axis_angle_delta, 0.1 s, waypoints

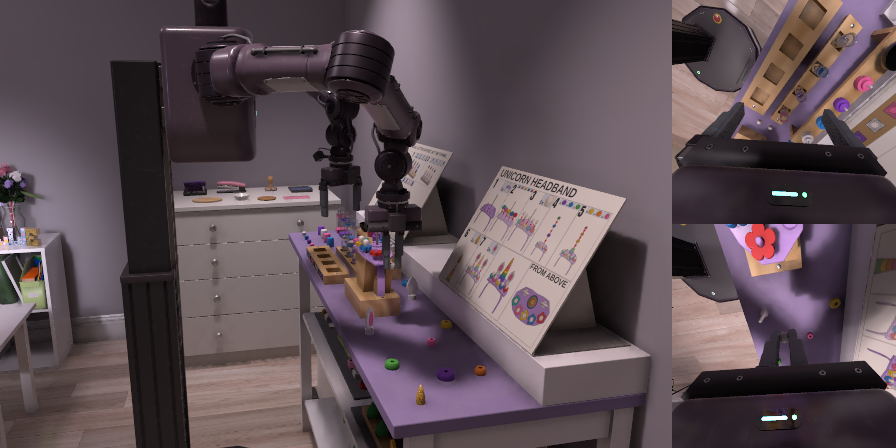R 403 -219 155, 0 0 -100, 100 -6 0, 13. L 385 218 182, 0 0 -100, 86 51 0, 110. Base. Camera 57 -1337 514, 19 95 -23, 98 -20 -1

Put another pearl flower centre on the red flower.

right position: -0.3 5.0 1.9; rotation: 0.28 0.24 0.93 0.5; gripper: 0.0
left position: 0.0 0.0 0.0
base: 0.0 0.0 0.0
